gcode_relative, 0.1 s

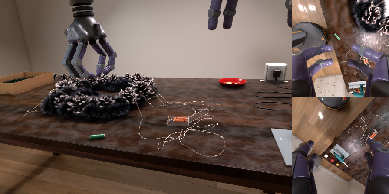R 611 90 346, 0 0 -100, 0 100 0, 151, tips 22 -87 176, 22 87 176, -22 87 176, -22 -87 176. L 365 450 207, 2 -4 -100, 85 52 0, 49, tips 22 38 166, 22 -30 156, -22 -30 156, -22 30 156. Camera 248 -202 343, 38 87 -31, 90 -42 -6

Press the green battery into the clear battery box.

T1 G91 G1 X0.0 Y0.1 Z0.0
T2 G91 G1 X0.1 Y-2.6 Z-19.2 A0.0 B-0.3 C7.9 S38.7
T2 M100 (thumb) 0.0 -2.1 -0.1
T2 M100 (middle) 0.0 -1.0 -0.3
